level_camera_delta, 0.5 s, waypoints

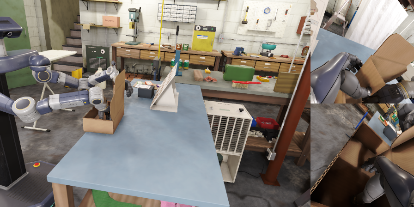R -240 558 1006, 6 100 0, 15 -1 99, 81, tips 14 -2 124, 21 94 126, 4 93 125, -13 95 121, -28 95 107. L -171 410 1140, -8 35 -93, -100 0 9, 56, tips 16 -10 124, 21 -82 125, 4 -81 125, -12 -82 122, -27 -84 109. Base. Camera 575, 3 38 92, 100 -7 0

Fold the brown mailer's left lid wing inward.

R500515498499500501485t501506500i500498500m500500501r500500500l500500500 L502501494500500500491t499500500i500510500m500510500r500510500l500512500 B500500500
